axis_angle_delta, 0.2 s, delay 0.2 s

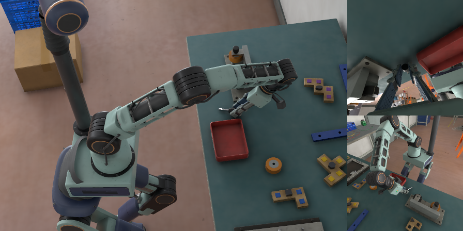R 451 204 846, -51 14 -85, -27 -96 1, 21. Base. Camera 393 -1028 2455, -8 60 -80, 100 4 -7

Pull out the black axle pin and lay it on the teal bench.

position: 0.0 0.0 0.0; rotation: 0.93 0.36 0.05 0.3; gripper: 3.3
